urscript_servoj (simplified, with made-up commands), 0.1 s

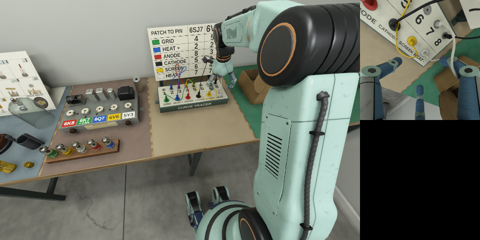R joints 6 25 82 -12 60 75, 546 -102 149, 6 -20 -98, 25 -95 21, 86, tips 0 -51 147, 46 27 147, -42 24 148. Torso joints 205. Base. Head -10 56. Camera 46 198 621, 55 -10 -83, -17 -98 0
servoj([0.0985, 0.4278, 1.4236, -0.2033, 1.0412, 1.3111])
rq_move(101)
set_thumb([0.000, -0.051, 0.147])
set_index([0.046, 0.027, 0.147])
set_middle([-0.042, 0.024, 0.148])
set_torso([0.205])
set_base([0.000, 0.000, 0.0000])
set_head([-0.1743, 0.9775])

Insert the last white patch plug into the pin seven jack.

servoj([0.0986, 0.4263, 1.4229, -0.2029, 1.0431, 1.3107])
rq_move(12)
set_thumb([0.000, -0.075, 0.147])
set_index([0.066, 0.039, 0.147])
set_middle([-0.065, 0.038, 0.146])
